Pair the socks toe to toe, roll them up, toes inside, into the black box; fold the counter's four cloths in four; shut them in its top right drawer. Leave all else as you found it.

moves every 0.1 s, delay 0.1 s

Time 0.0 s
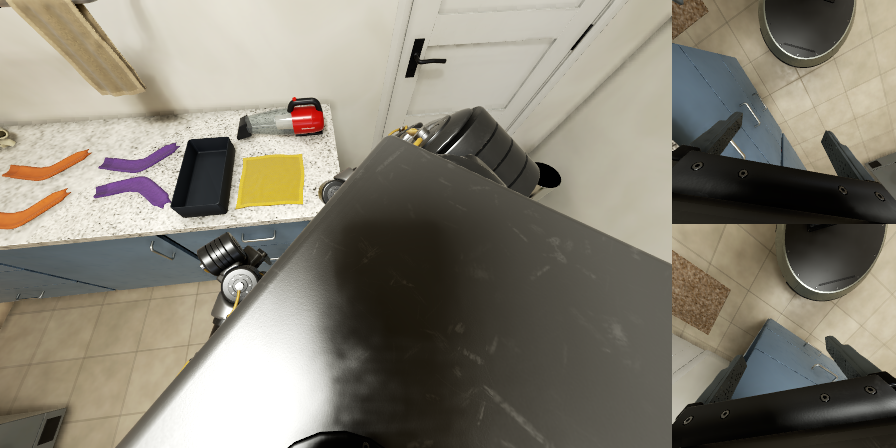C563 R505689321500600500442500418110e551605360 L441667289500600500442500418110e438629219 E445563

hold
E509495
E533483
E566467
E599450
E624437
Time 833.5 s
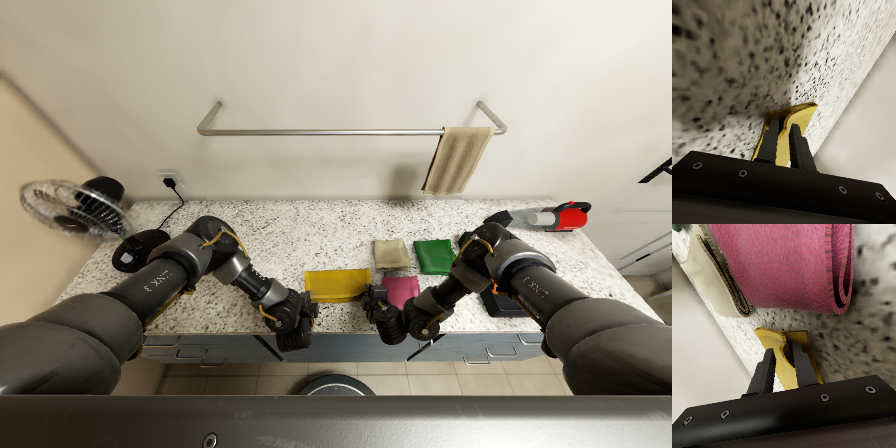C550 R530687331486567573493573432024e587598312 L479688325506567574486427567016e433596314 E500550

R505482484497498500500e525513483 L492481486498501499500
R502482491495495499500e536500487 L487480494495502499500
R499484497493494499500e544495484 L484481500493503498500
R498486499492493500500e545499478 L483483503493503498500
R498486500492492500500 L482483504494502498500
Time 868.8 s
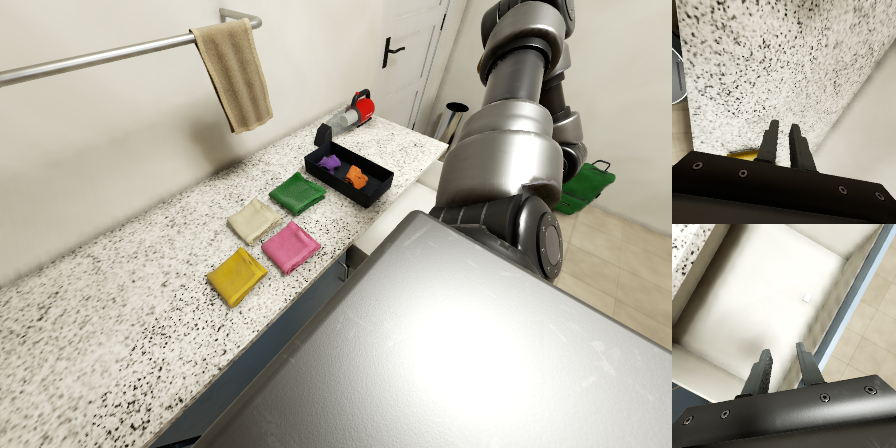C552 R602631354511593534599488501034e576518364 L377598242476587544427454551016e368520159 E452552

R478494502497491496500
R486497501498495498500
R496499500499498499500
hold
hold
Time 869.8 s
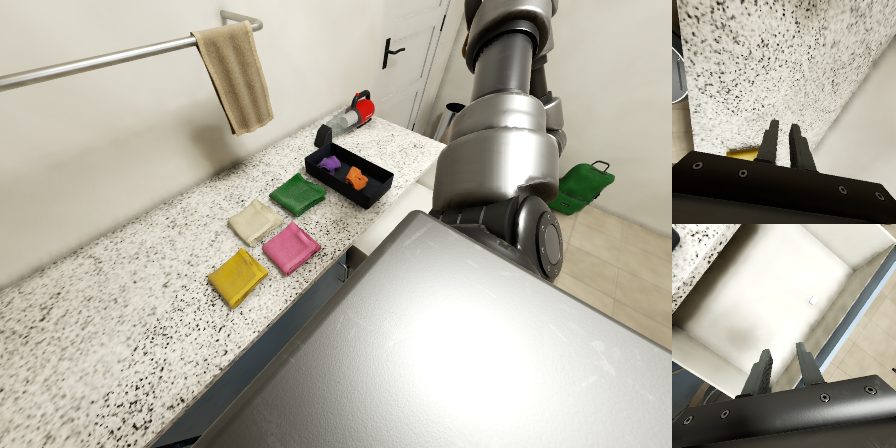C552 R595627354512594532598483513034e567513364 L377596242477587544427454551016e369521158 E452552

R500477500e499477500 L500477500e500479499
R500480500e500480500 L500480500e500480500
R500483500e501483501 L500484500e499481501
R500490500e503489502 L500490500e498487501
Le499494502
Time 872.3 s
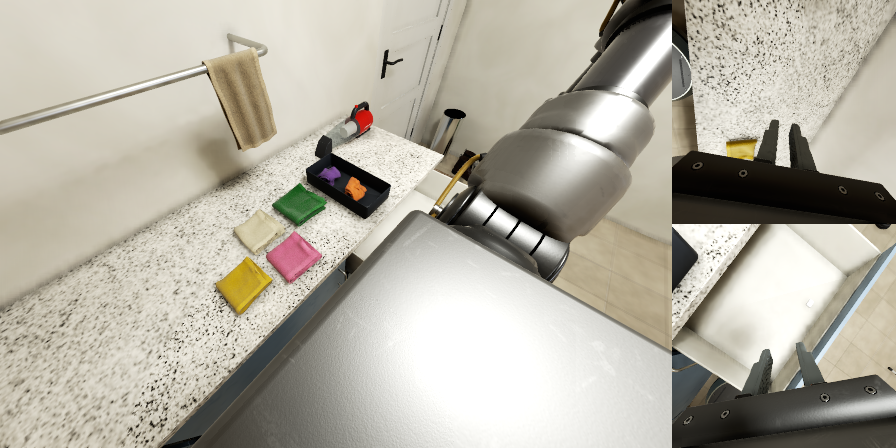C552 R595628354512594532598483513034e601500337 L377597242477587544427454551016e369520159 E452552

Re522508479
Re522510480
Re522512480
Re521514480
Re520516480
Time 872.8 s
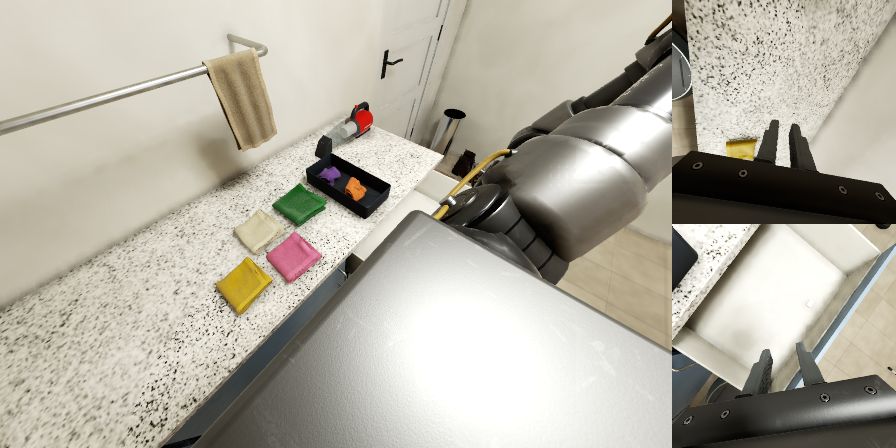C552 R595628354512594532598483513034e614505325 L377597242477587544427454551016e369520159 E452552

Re519517481
Re519519481
Re517521483
Re516523483
Re515524484
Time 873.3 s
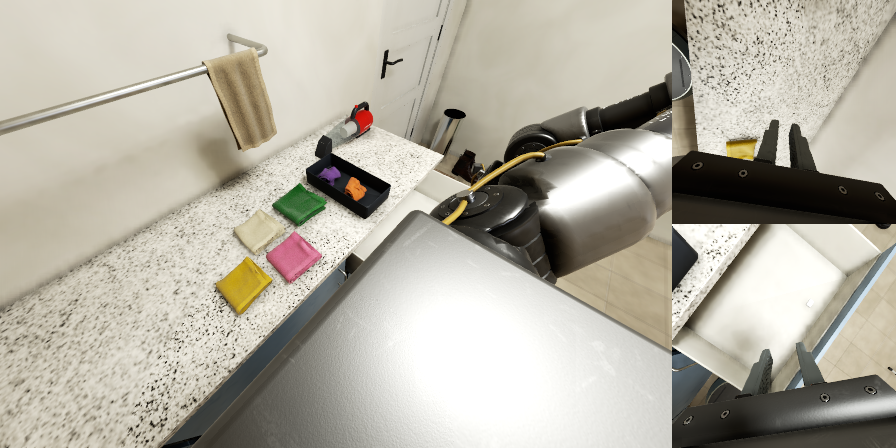C552 R595628354512594532598483513034e624514315 L377597242477587544427454551016e369520159 E452552

Re514526485
R500500500500500500520e513528485
R495500504498497500500e506522498
R487499511496493500500e498511514
R482499516495490500500
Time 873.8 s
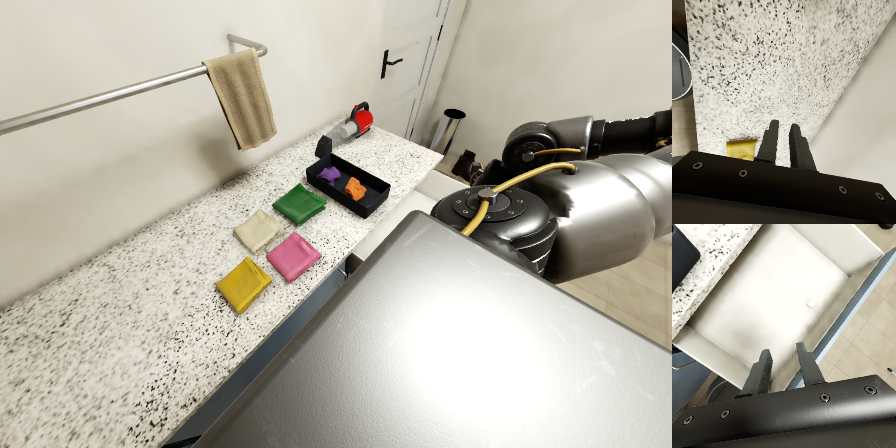C552 R593628356511595531597484516042e631528308 L377597242477586544427454551016e368520159 E452552

R480499518494489500500
R480498518494489500500
R481498517494489500500
R481498517494489500500
R479498518494488500500
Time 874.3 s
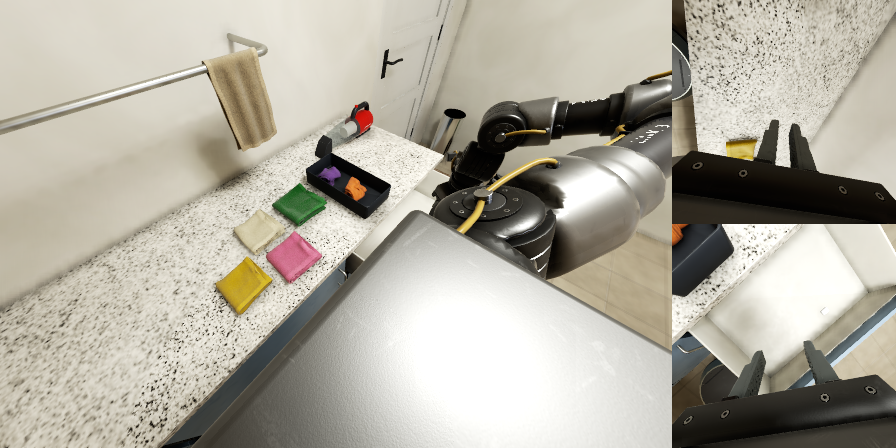C552 R583627365506597522592487537054e626529321 L377597242477587544427454551016e369520159 E452552

R478499519494487500500
R478499520494487500500
R478498520493487500500
R477498520493486500500
R476498520493486501500
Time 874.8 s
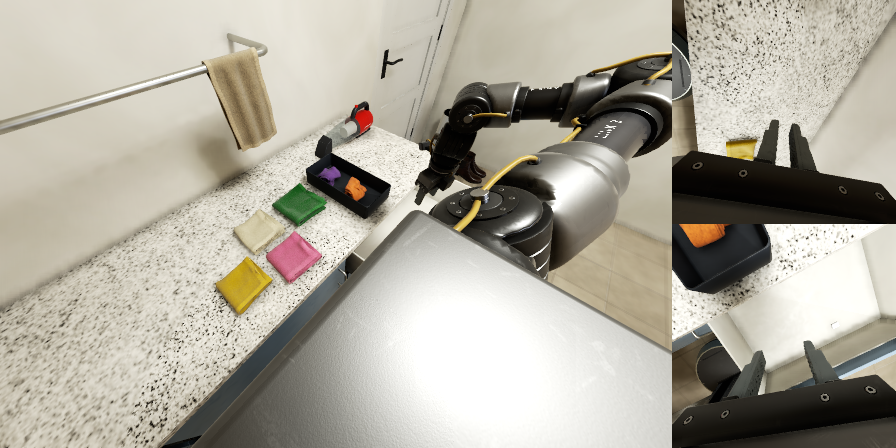C552 R572626375502599511580493559054e618534336 L377597242477587544427454551016e369520159 E452552

R476498522493486501500
R471498520496488502500
R462498515500492504500
R454498511504495506500 L500500500
R449498508508498509500
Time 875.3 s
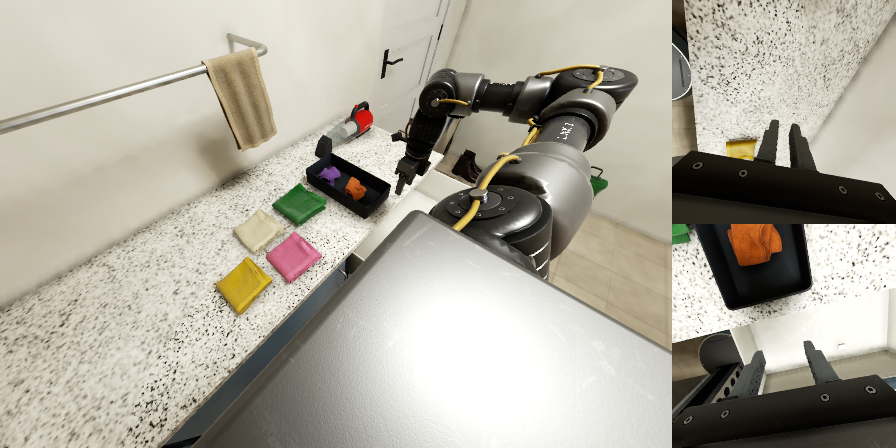C552 R555625384495600504567500575054e608543349 L377597242477587544427454551016e369520158 E452552

R445498507510500511500
R444498506510500511500
R443499504509500510500
R444500500507500509500
R445501493505500506500
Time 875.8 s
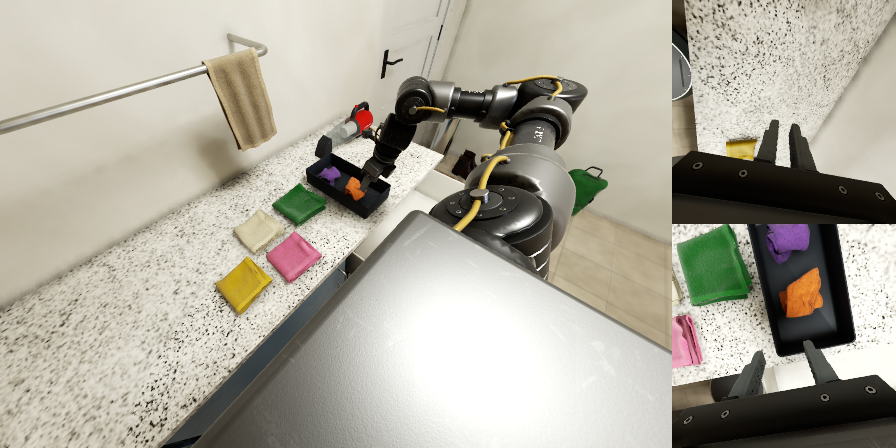C552 R525625387478596519566500575054e599549356 L377597242477587544427454551016e369520159 E452552

R446502484e459518524
R446502480e452517525
R446502479e446511524
R447504478e444503522
R449503479e443494519
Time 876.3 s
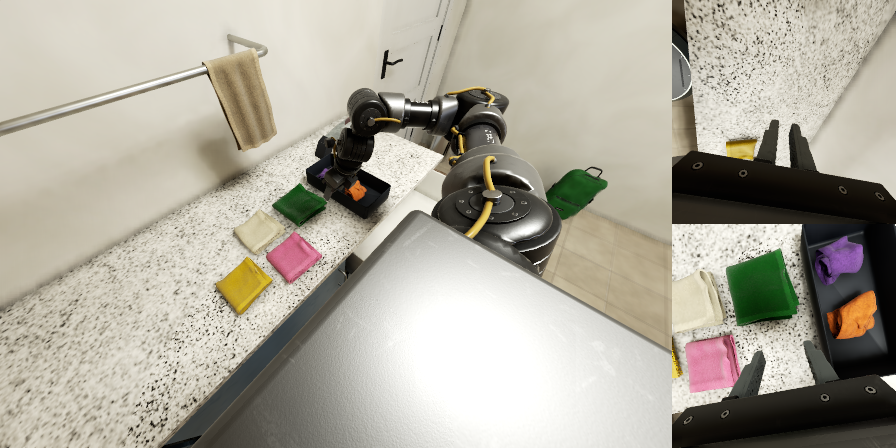C552 R497626378474594522566500575054e577558368 L377598242477587544427454551016e369520159 E452552

R452503475e442489515
R456505469499500499500e440485511
R460506465498500498500e439481507
R462506464498500498500e437478502
R463506464498500498500e436477497
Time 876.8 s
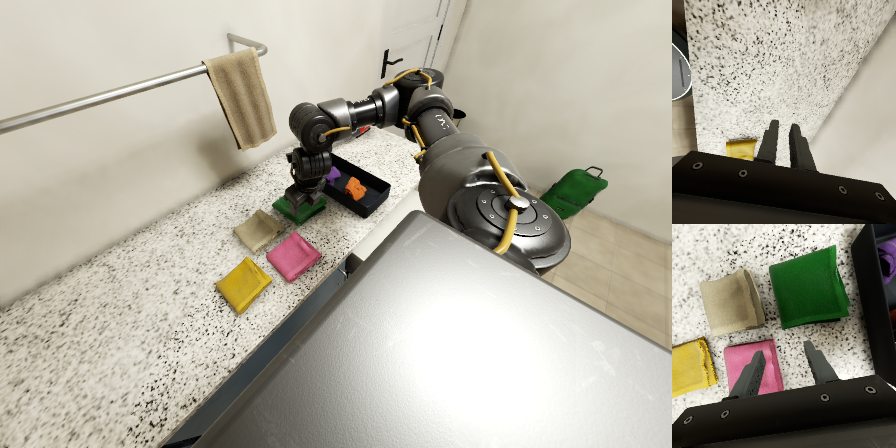C552 R473629363476595521566500575054e545552375 L377597242476587544427454551016e369520159 E452552

R464506464498500498500e436475491
R466506465498500498500e439477487
R467505468498500498500e444488484
R468505469e451496483
R469508468498500498500
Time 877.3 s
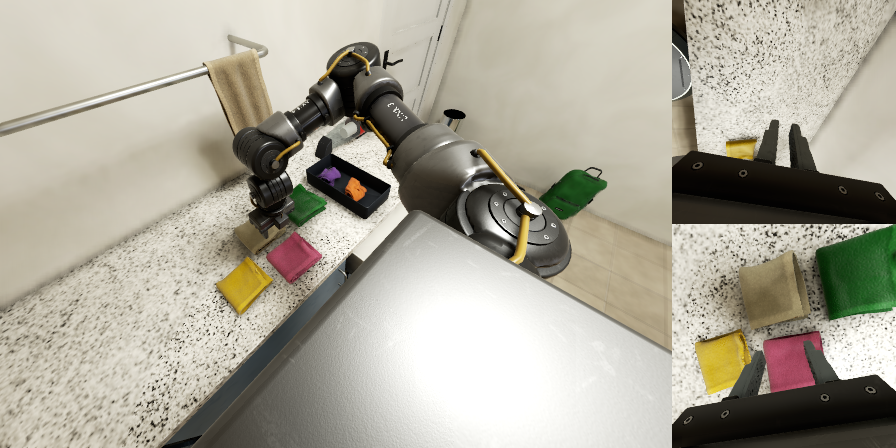C552 R454632345479596518566500575054e512541370 L377598242477587544427454551016e369520159 E452552

R472508469498500496500
R475512469498500494500e453500474
R478515470498500492500e454498471
R479515472498500492500e459502471
R480514473498500493500
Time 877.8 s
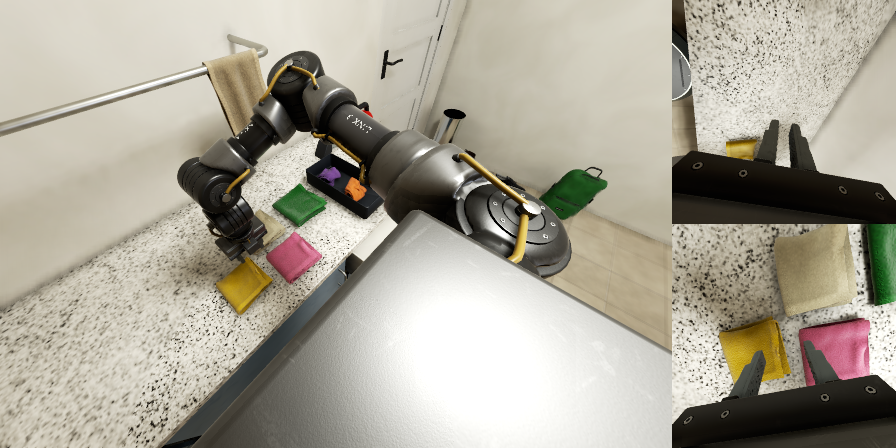C552 R440639328490598515566495575054e487542357 L377598242477587544427454551016e369520159 E452552

R481514473498501493500
R482513474498501493500
R481513473498500493500
R481513474498500493500e471507467
R482512475499500493500e471502463
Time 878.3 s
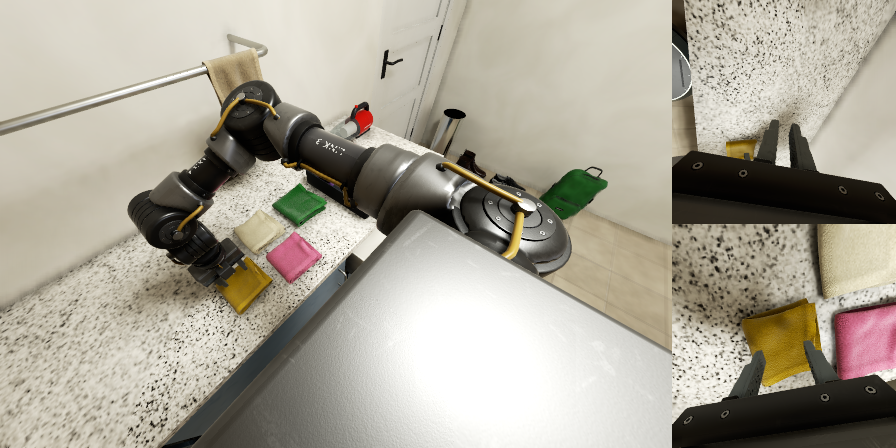C552 R430646314503599511566489575054e470547341 L377598242477587544427454551016e369520159 E452552

R487509481499500495500e479502472
R494504491
hold
hold
hold
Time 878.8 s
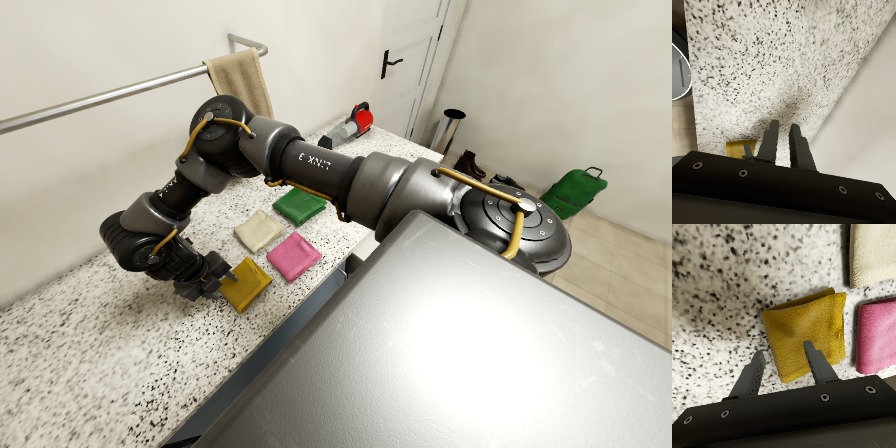C552 R426649308509599510565486575054e462548330 L377597242477587544427454551016e369520159 E452552

hold
R500504499
R501508499
R501512500
R501513500
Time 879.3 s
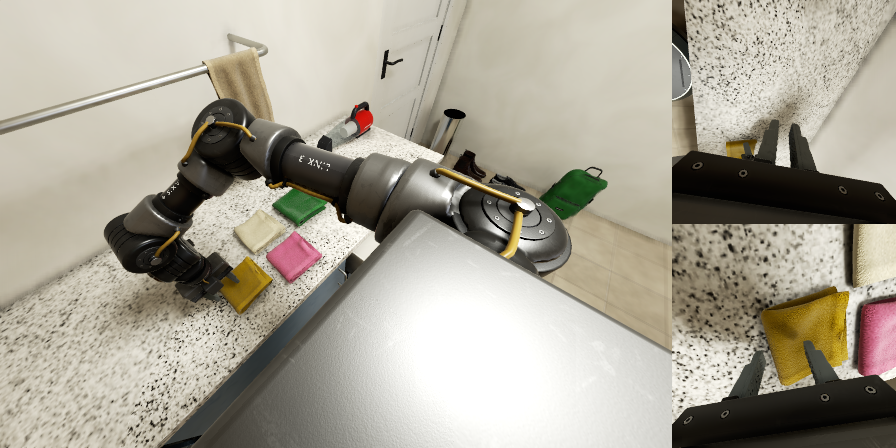C552 R426651307509599510565486575054e462550330 L377597242477587544427454551016e369520159 E452552

R501514500
R501514499
R500512499
R500509500
R501506500
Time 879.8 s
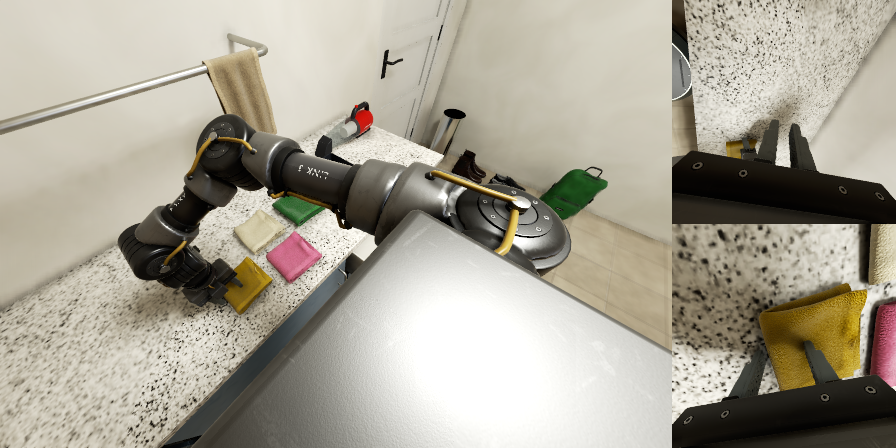C552 R426658307509599510565486575054e461555329 L377597242477587544427454551016e369520159 E452552

hold
R500501500
hold
R500501500500500500492
R501501501
R502501502
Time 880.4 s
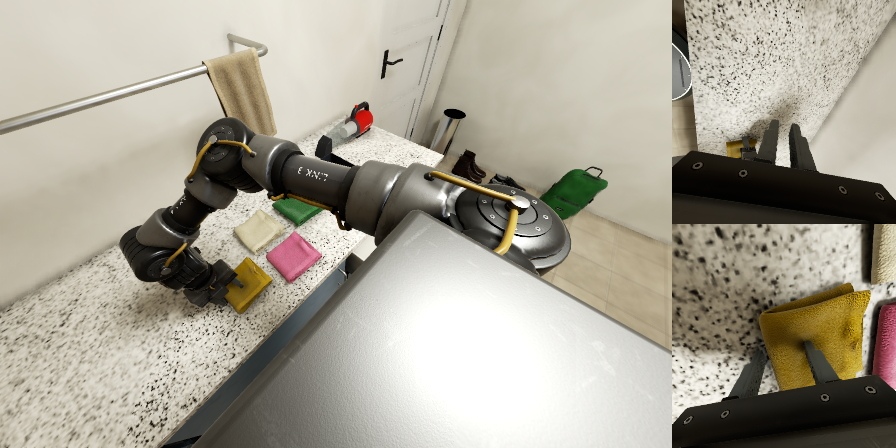C552 R426659307509599511565486575054e461556328 L377597242477587544427454551016e369520159 E452552

R503501503500500500492
R503501503499500500492
R504501504499500501492
R504502504500500501492
R504502504500500500492
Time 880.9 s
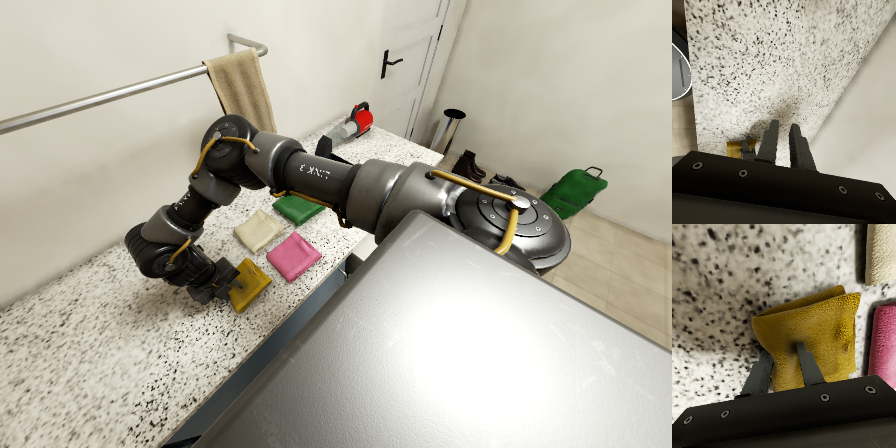C552 R428659309509599511565486575030e462556330 L377597242477587544427454551016e369520159 E452552

R504502504500500500492
R503502504499500500492
R503502503499500500492
hold
R501503502500500500493
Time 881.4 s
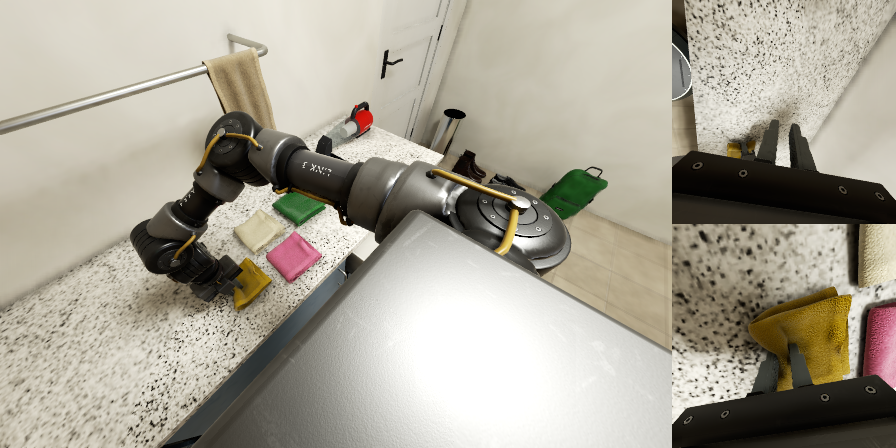C552 R429658310509599510565486575017e463555332 L377597242477587544427454551016e369520159 E452552

hold
hold
R502495503
R504487505500500500494
R506482506
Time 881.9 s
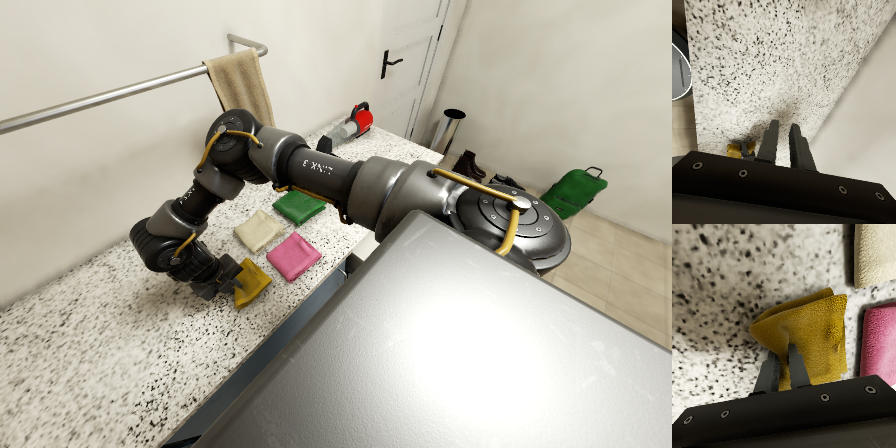C552 R429657311509599511565486575013e464554333 L377597242477587544427454551016e369520159 E452552

R506478506
R506476507500501501500
R507474509501500502495
R509474511501500503500
R509474512501500504500e514476514
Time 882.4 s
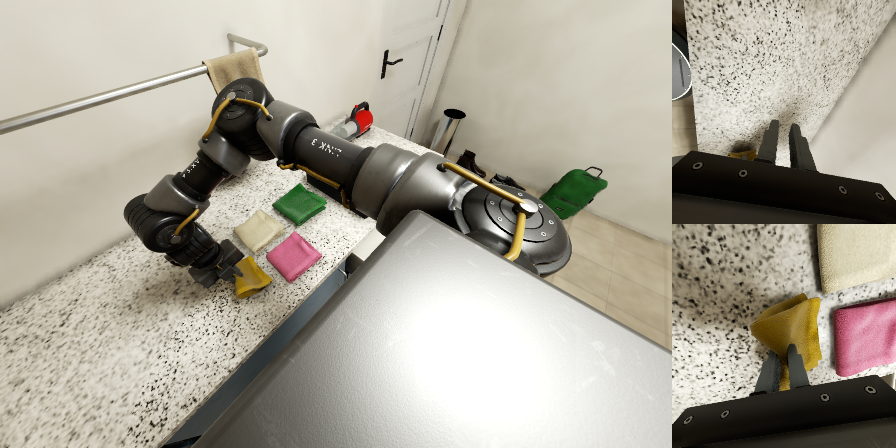C552 R433644315506599512565487575012e468546339 L377597242477587544427454551016e369520159 E452552

R510473513501500504500
R510472513502500504500
R510475514502500505500
R510478515502500506500
R510481515502500506500
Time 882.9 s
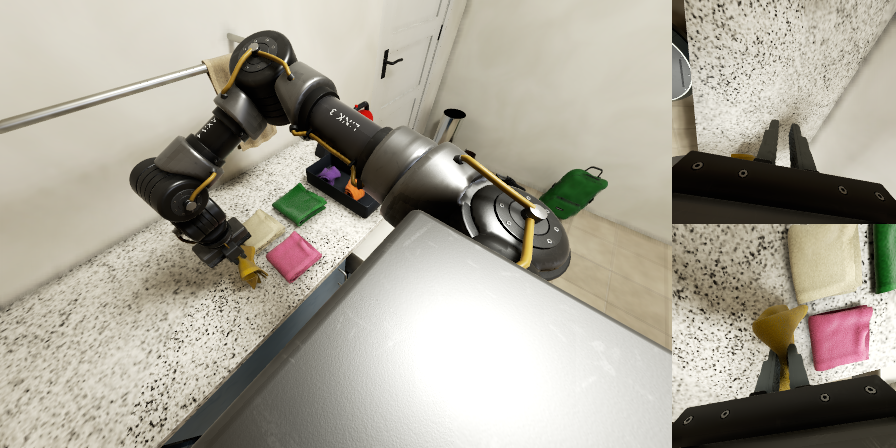C552 R438630322498599514566491574012e477533347 L377597242477587544427454551016e369520159 E452552

R509482513502499506500
R508484512502499505500
R507485510501500504500
R504491506501500503500
R501497502
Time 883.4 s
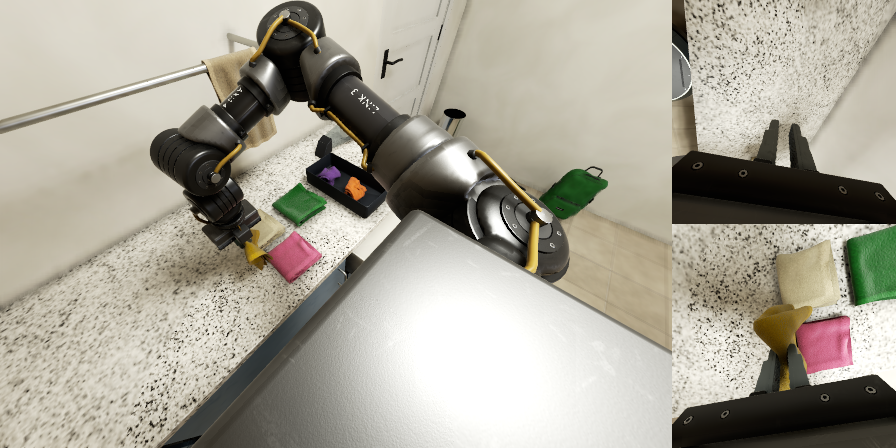C552 R442622329488598517567495574012e487526354 L377597242477587544427454551016e369520159 E452552

hold
hold
hold
hold
hold
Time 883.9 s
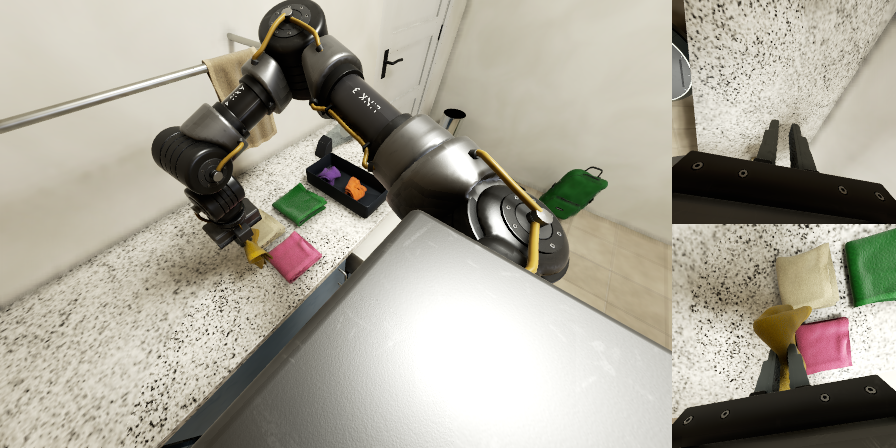C552 R442622329488598518566495575012e488526355 L377597242477587544427454551016e369520159 E452552

hold
hold
hold
hold
hold
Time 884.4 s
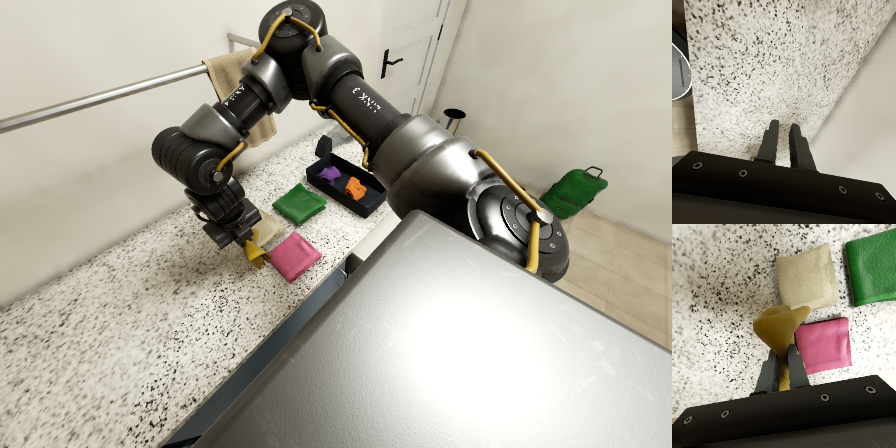C552 R442622329488598518566495575012e488526355 L377597242477587544427454551016e369520159 E452552

hold
hold
hold
hold
R508498509500500502500
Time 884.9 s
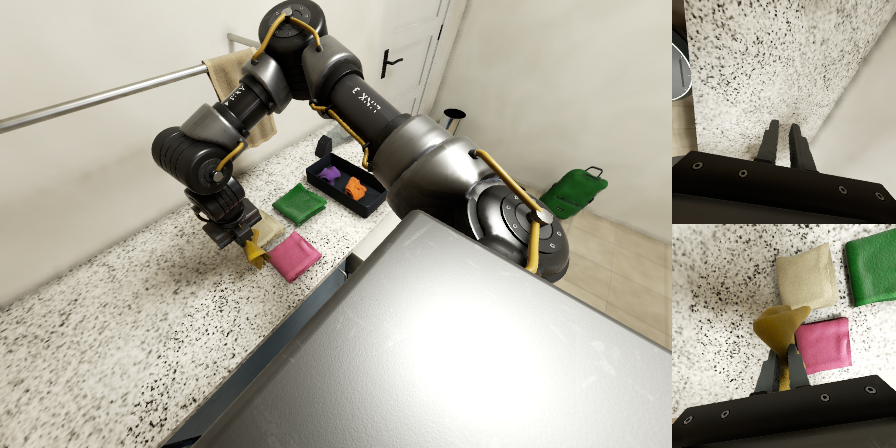C552 R442622329488598518566495575012e488526355 L377597242477587544427454551016e369520159 E452552

R517495518501500503500
R521494522501500504500
R521495523501500504500
R521495523501499504500e533497516
R521494522501499504500e534497514
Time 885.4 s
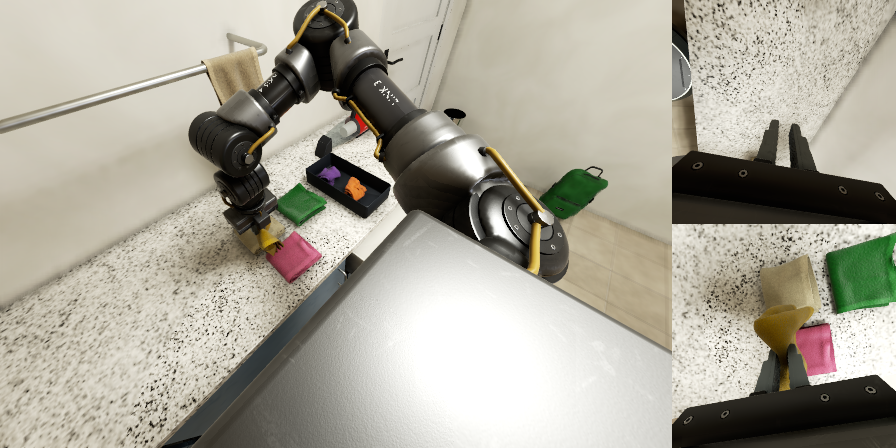C552 R451619338482596519567497575012e499525362 L377597242477587544427454551016e369520158 E452552

R521494522502500504500e536498514
R522495523502500504500e539501514
R523494525501500504500e543502513
R524494525501500503500e543503511
R526495524e543504509
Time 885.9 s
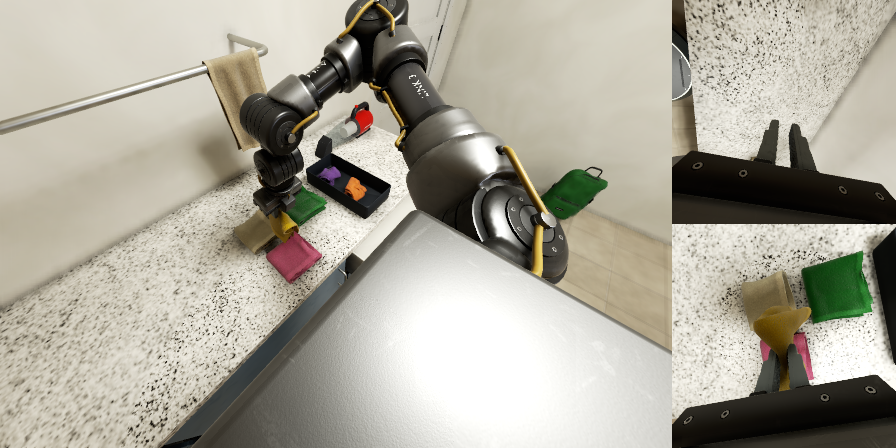C552 R462617351475594522566500575012e520525369 L377597242477587544427454551016e369520159 E452552

R528496522e544504507
R529497522e546504505
R530496524e548505503
R531496525e549507501
R532497526e548508498
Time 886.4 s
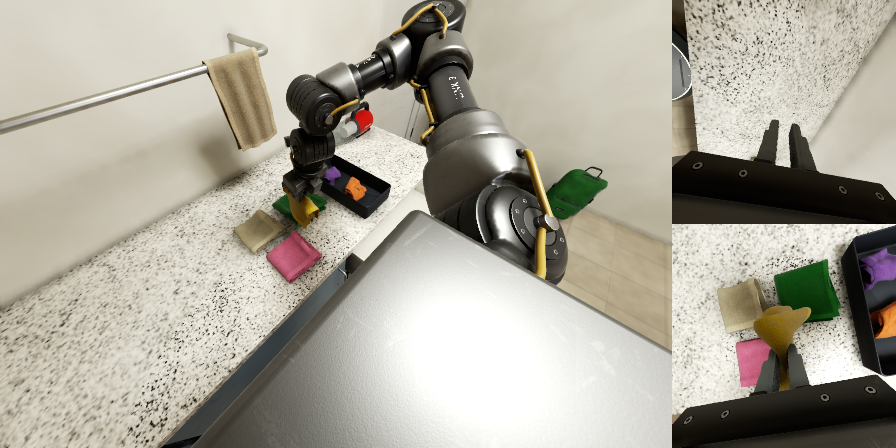C552 R478614364474594522566500575012e544527373 L377597242477587544427454551016e369520159 E452552

R533497526e548508495
R534496526
R535495526
R537496525
R540498522
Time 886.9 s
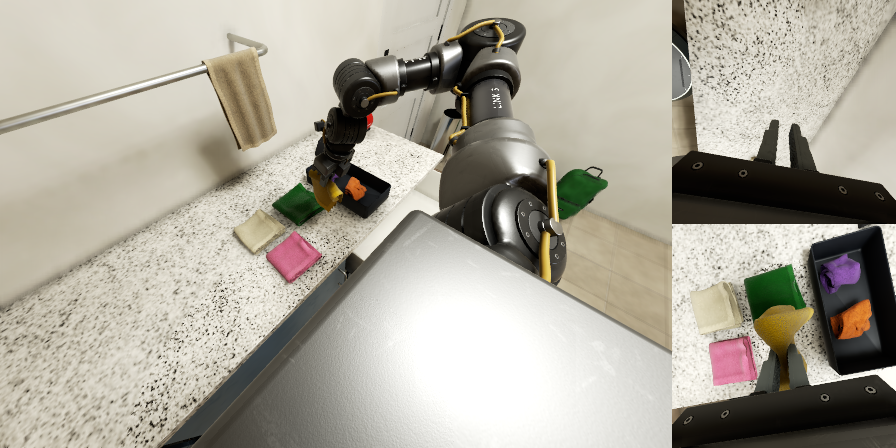C552 R495612378475594522566500575012e569532370 L377597242477587544427454551016e369520159 E452552

R543500518
R545500515
R546500515
R547500516500500500500
R546500516
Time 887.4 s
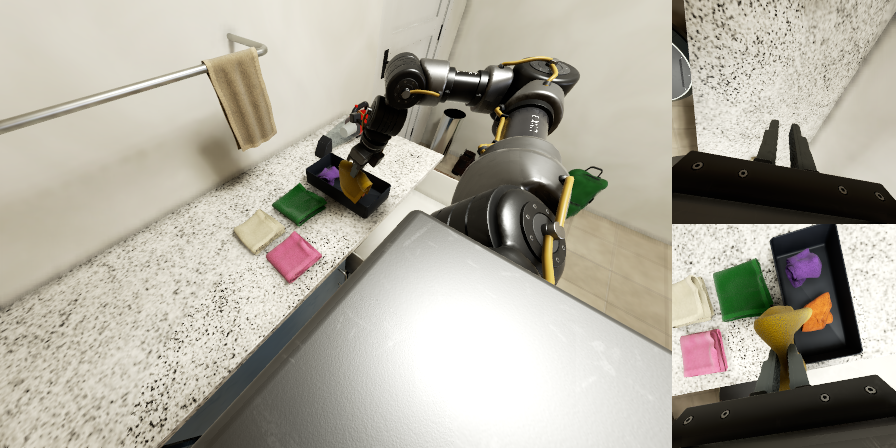C552 R519612388474594522566500575012e593543360 L377597242477587544427454551016e369520159 E452552

R546501515
R547501515
R549505510501501497500e525510477
R550509505501501494500e521503479
R550511503501502493500e519498480
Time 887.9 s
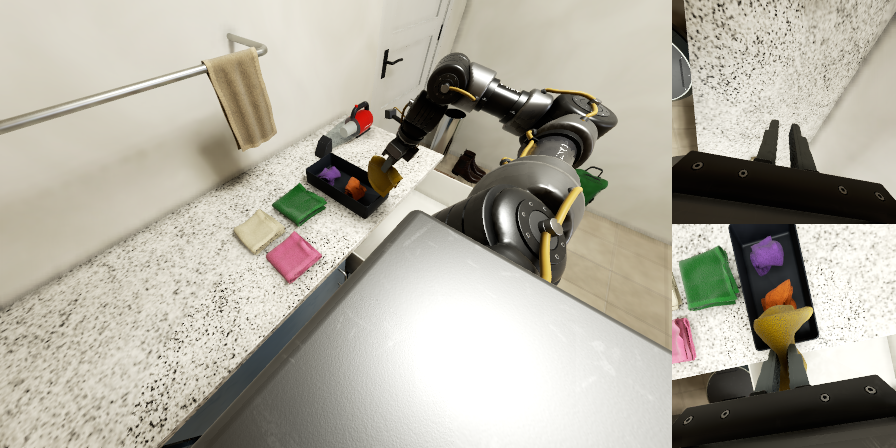C552 R544614394477594523566498575012e609553347 L377597242477587544427454551016e369520159 E452552

R550510503501502493500e519494479
R549510503501502493500e517488481
R550510503501501493500e516486481
R548510503502501493500e513482482 Le500499499
R547511503502502493500e512483483
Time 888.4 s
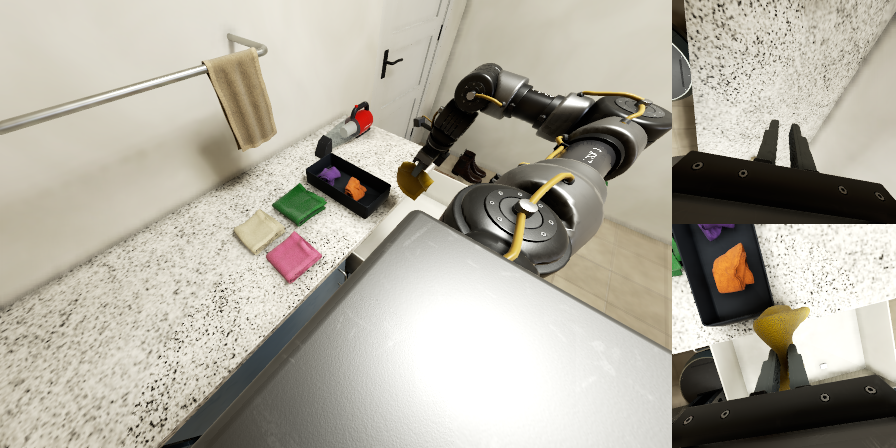C552 R571620396489596525567489573012e619550337 L377597242477587544427454551016e369520159 E452552

R541518505503502493500
R533525508504502493500
R528532510505502492500
R523534511505502492500
R521536511506501492500
